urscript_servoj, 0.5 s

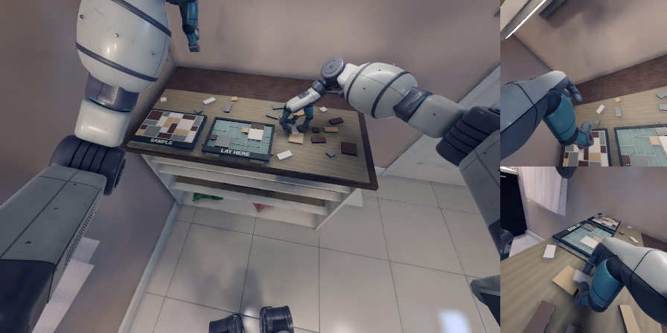R joints 87 46 -71 68 118 -78 -67, 732 -279 26, -28 11 -95, 12 99 8, 10, tips 24 35 133, 26 77 135, 8 54 93. L joints 85 13 -32 95 23 -107 34, 837 48 336, 0 0 -100, -100 0 0, 33, tips 23 -22 138, 24 -95 140, 9 -54 93. Torso joints 452. Base. Camera 199 -11 615, 54 -9 -84, -16 -99 0
servoj([1.5117, 0.8107, -1.2397, 1.1908, 2.0561, -1.3583, -1.1752]) # right
rq_move(233) # right
set_thumb([0.024, 0.035, 0.133]) # right
set_index([0.026, 0.077, 0.135]) # right
set_middle([0.008, 0.054, 0.093]) # right
servoj([1.4852, 0.2201, -0.5528, 1.6630, 0.3984, -1.8707, 0.5904]) # left
rq_move(185) # left
set_thumb([0.023, -0.022, 0.138]) # left
set_index([0.024, -0.095, 0.140]) # left
set_middle([0.009, -0.054, 0.093]) # left
set_torso([0.452])
set_base([0.000, 0.000, 0.0000])

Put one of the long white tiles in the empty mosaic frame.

servoj([1.5127, 0.8057, -1.2399, 1.1808, 2.0595, -1.3665, -1.1751]) # right
rq_move(255) # right
set_thumb([0.024, 0.042, 0.130]) # right
set_index([0.028, 0.069, 0.132]) # right
set_middle([0.009, 0.054, 0.086]) # right
set_index([0.024, -0.094, 0.140]) # left
